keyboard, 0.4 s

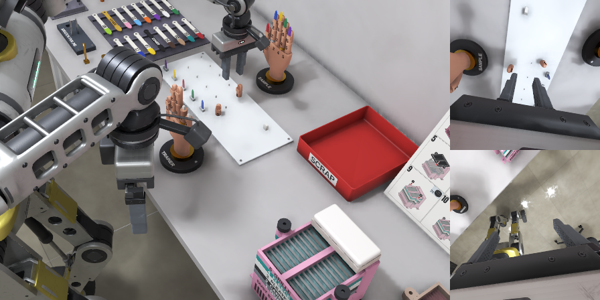R -89 601 487, 0 100 0, 10 0 -99, 110. L 69 840 1089, 0 100 0, -84 0 -55, 32. Base. Camera 1758, 4 72 69, 100 -6 0

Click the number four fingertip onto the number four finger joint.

L> d21 f37 w31
